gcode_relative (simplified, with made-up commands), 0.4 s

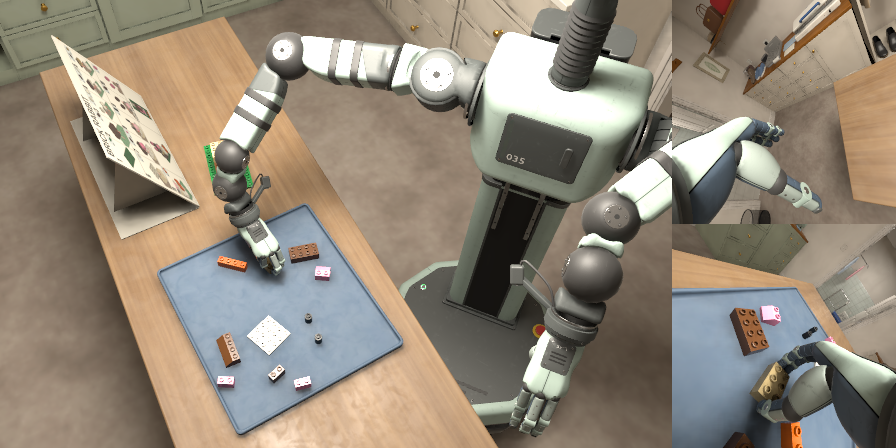R 336 -466 28, -1 -1 -100, 45 89 -1, 48, tips 12 9 104, 20 68 105, 5 69 105, -8 34 56. L 571 91 390, 0 0 -100, -100 0 0, 81, tips 13 10 103, 18 -89 104, 3 -89 105, -11 -90 102. Base. Camera 996 -12 1280, -53 -23 -82, -41 91 0

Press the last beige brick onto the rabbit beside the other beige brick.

T1 G91 G1 X-0.8 Y0.5 Z0.0 A0.0 B0.0 C0.0 S29.8
T1 M100 (thumb) 1.0 11.2 -0.9
T1 M100 (index) 0.0 -7.0 0.0
T1 M100 (middle) 0.0 -4.5 -0.8
